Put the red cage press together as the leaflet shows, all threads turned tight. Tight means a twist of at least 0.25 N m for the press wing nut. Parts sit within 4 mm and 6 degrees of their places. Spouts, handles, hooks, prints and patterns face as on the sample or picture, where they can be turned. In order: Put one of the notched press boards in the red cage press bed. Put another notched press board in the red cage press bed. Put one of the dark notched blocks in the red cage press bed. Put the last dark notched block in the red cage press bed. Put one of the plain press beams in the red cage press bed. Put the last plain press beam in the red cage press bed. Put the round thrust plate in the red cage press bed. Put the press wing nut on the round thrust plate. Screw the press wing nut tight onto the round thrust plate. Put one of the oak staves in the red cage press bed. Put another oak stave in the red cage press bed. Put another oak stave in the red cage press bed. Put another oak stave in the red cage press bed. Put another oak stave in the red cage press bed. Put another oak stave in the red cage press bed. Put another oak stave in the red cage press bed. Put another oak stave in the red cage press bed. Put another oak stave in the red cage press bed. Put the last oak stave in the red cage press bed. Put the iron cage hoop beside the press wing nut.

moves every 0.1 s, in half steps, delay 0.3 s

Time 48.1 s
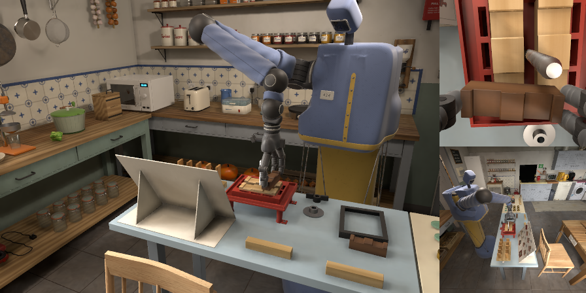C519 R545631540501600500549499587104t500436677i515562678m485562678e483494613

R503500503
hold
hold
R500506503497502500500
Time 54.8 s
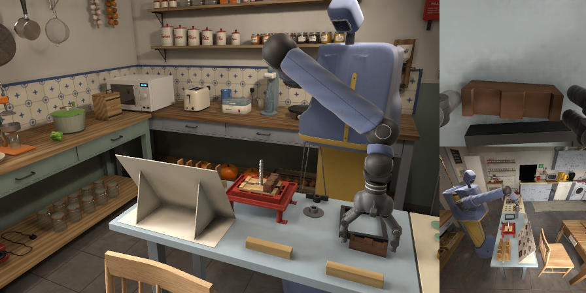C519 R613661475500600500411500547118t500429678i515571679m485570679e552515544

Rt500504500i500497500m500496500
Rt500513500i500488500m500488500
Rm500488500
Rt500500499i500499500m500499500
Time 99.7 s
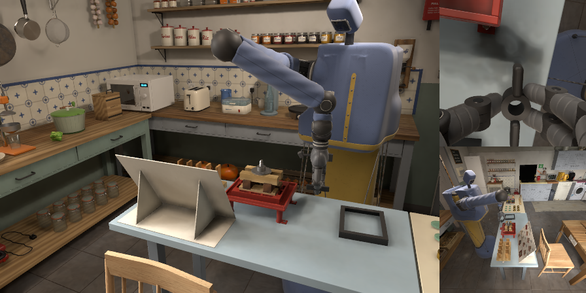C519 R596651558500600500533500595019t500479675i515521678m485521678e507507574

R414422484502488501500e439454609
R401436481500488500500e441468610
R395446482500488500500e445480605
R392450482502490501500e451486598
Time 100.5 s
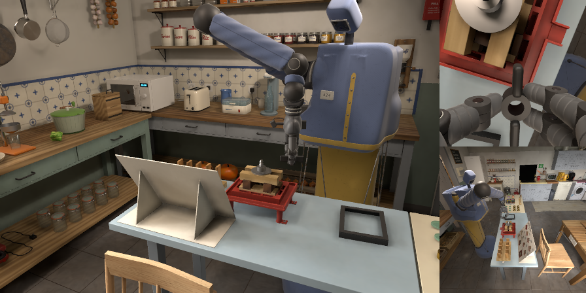C519 R564618553501600500517500598019t500479675i515521678m485521678e488484614

R439480488e485502537
R457492492500498503500e488506521
R473500495500498503500e490508512
R487502497e493508505
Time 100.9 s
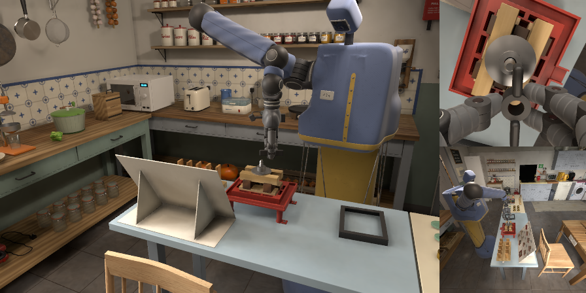C519 R544611550501600501511499599019t500479675i515521678m485521678e483482628

Re496504505
hold
hold
hold
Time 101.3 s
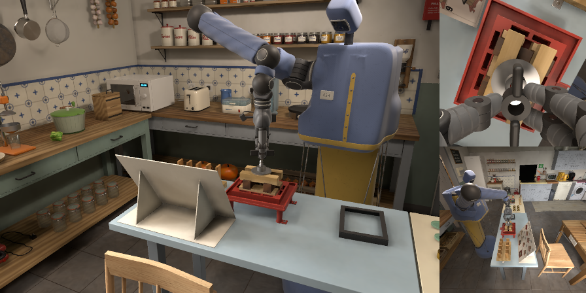C519 R537610548501600501510499600019t500479675i515521678m485521678e481483631

R503506503501502498500
R500514503504504498500
R500516503
R502510501503502500500
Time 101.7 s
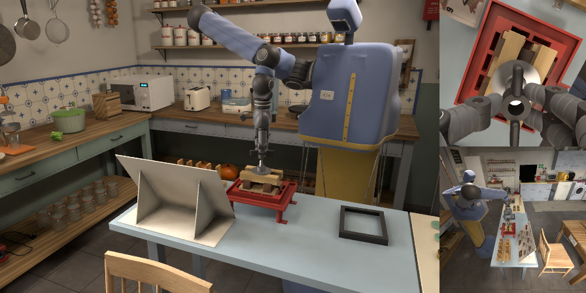C519 R537610548500600501510499600019t500479675i515521678m485521678e481483631

R503504503500512500500
R502500501500524500500
R502500501500532500500e493508505
R502500501500536500500
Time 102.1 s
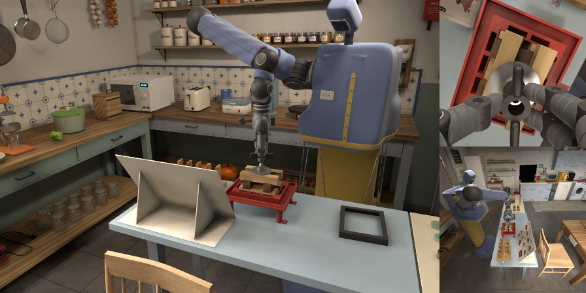C519 R536614549501600503512497599019t500479675i515521678m485522678e480485630

R502500501500538500500
R502500501500540500500
R502500501500540500500
R502500501500538500500e494510508
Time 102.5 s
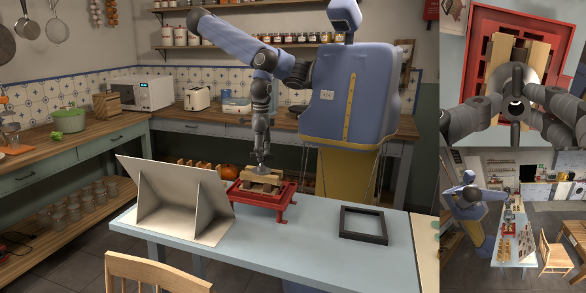C519 R536614549502600503532497595019t500479675i515521678m485522678e479486630

R502500501500534500500
R502500501500528500500
R502500501500518500500
hold
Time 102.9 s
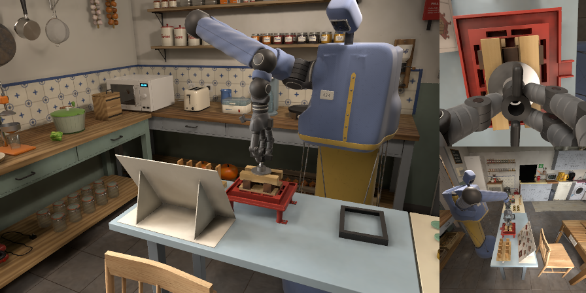C519 R536614549503600502557497582019t500479675i515521678m485522678e478488632

hold
Rt500521491i500482493m500482493
Rt500507497i500494498m500494498
Rt500499500i500501500m500501500
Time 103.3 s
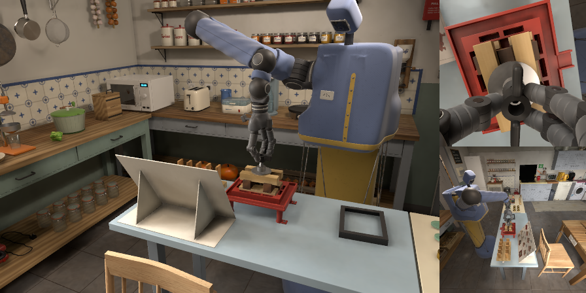C519 R536614549503600502568497573019t500479675i515521678m485522678e477489632

Rt500498500i500502500m500502500
Rt500497500i500503500m500503500
Rt500496500i500504500m500504500
Rt500487501i500513500m500512500
Rt500480501i500519500m500519500
Rt500475501i500524500m500524500
Rt500482500i500518500
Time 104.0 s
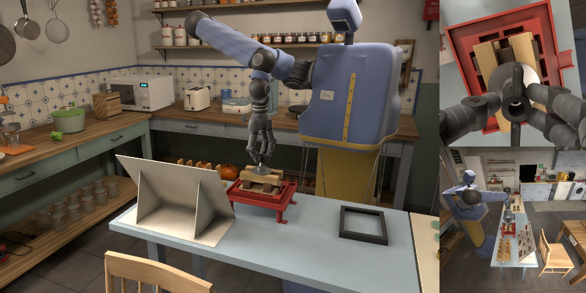C519 R536614549503600502568496573028t500475676i515525678m485526678e477489632

hold
Rt500496500
hold
hold
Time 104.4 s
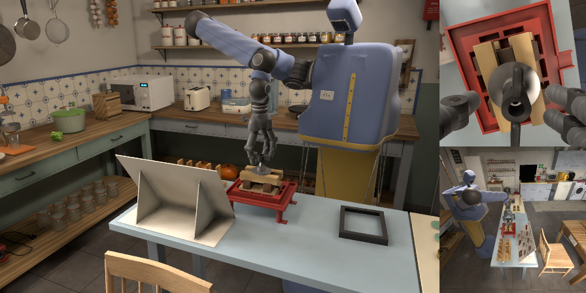C519 R536614549503600502568497573077t500449677i515549678m485549678e477489632

R503496503
R500490516
R497482531
R504484548499500502500e489494543
R514492561e492494543
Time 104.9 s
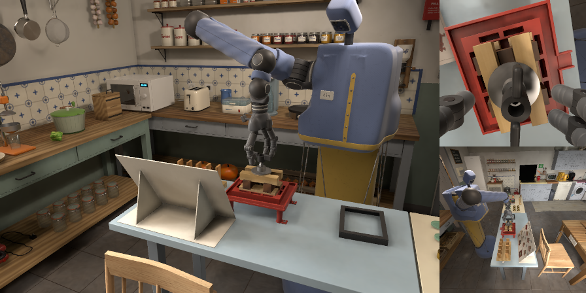C519 R536614550503600502568497573084t500446677i515552678m485552678e477489632

R524500565500500503500e490500536
R532500561500500503500e491504529
R549502547500500503500e500498506
R565502529500500503500e509492477
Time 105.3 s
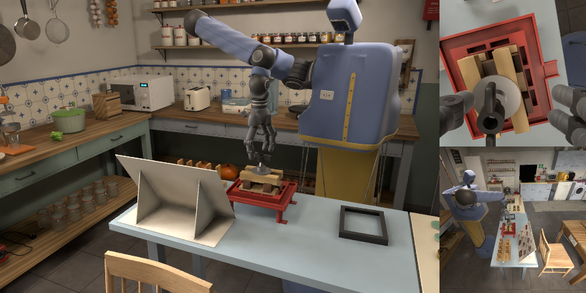C519 R537612560502600501568498573084t500446677i515552678m485552678e476487640

R571500500t500502500e520490449
R569500475e524490434
R550502453t500503499
R526500438500498500500
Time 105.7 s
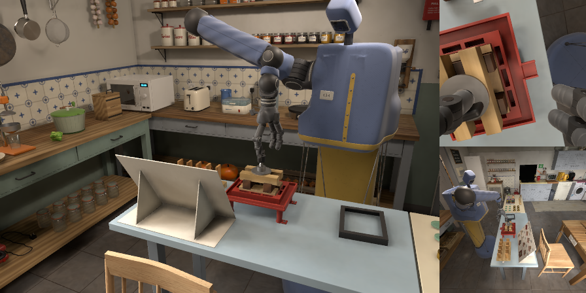C519 R547613568500600500568500573086t500444677i515552678m485553678e477486641

R497498435
R474498441t500499500
R450500460t500498500e487512515
R436500483t500497501e480512536
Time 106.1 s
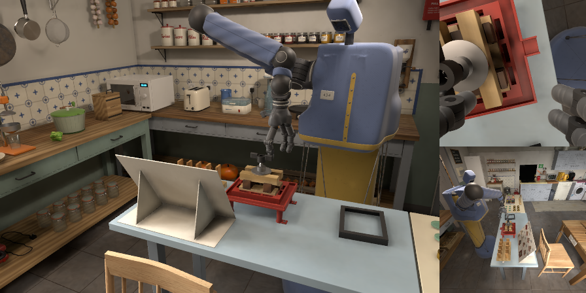C519 R555613558499600501568500574082t500448676i515553678m485553678e483484626

R437498512e472512555
R446498536t500497501e470514564
R466498555e472512568
R488500566e477510562
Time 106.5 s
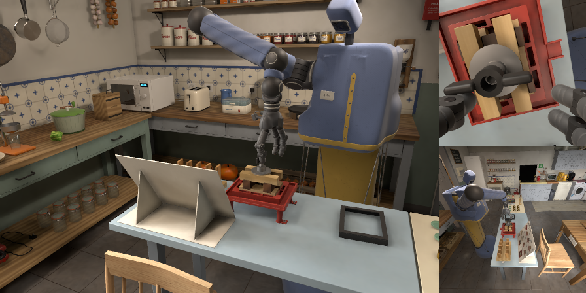C519 R544614551500600501567499574083t500447676i515553678m485553678e481486627

R517500564e486504541
R541500556e496500517
R561500533t500501499e507494485
R572500508t500502499e515492458
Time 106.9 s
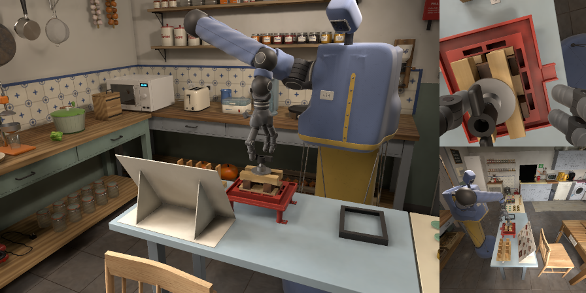C519 R538614563500600500567500574086t500444677i515553678m485553678e476487640

R568500479t500503499e522492440
R557500457t500504500e524496434
R532500441e519502443
R509498434e512508458
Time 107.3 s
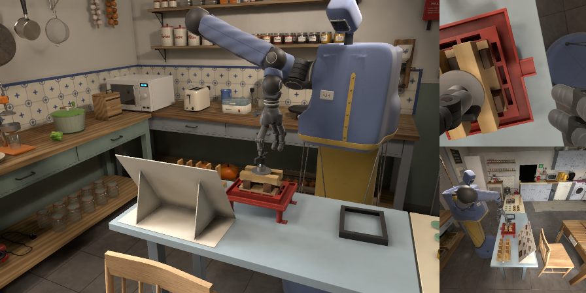C519 R550614568499600500568500574086t500443676i515553678m485553678e478485637

R478498439e499512483
R456500453t500499500e488516505
R438500477t500498500e478514532
R435500503e474514549
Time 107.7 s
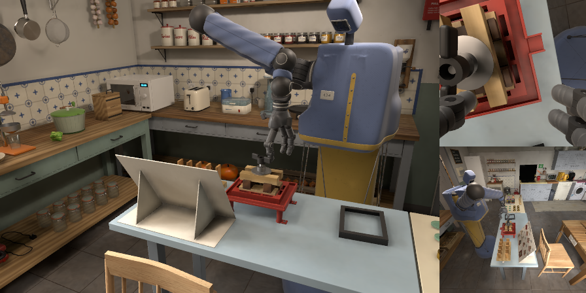C519 R554615555500600501568500574082t500448676i515553678m485553678e483484624

R443498530t500497500e470514564
R457498550t500497500e469516568
R483500564e475510563
R508500567e484504550
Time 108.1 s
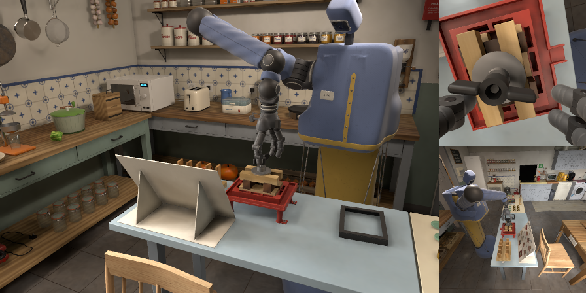C519 R541615552500600501567499574083t500447676i515553678m485553678e480486628

R537500558e495500522
R557498541e502496494
R569500514t500502500e514492462
R570500489t500503500e521492444
